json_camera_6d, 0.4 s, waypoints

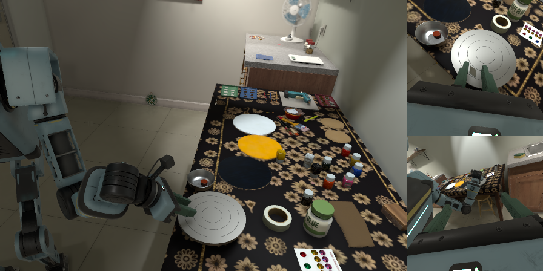R -649 56 387, 93 5 37, 27 61 -74, 110. L -40 185 710, 64 41 65, 43 50 -75, 28. Camera 595, 6 -86 -51
{"right": {"position": [-0.649, 0.056, 0.387], "rotation": [0.262, -0.790, -0.555, 0.267, 0.611, -0.745], "gripper": 0.110}, "left": {"position": [-0.040, 0.185, 0.710], "rotation": [0.629, -0.763, -0.147, 0.434, 0.502, -0.748], "gripper": 0.028}}

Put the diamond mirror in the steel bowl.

{"right": {"position": [-0.648, 0.056, 0.387], "rotation": [0.262, -0.790, -0.554, 0.267, 0.611, -0.745], "gripper": 0.110}, "left": {"position": [-0.040, 0.195, 0.719], "rotation": [0.627, -0.766, -0.143, 0.441, 0.501, -0.744], "gripper": 0.028}}
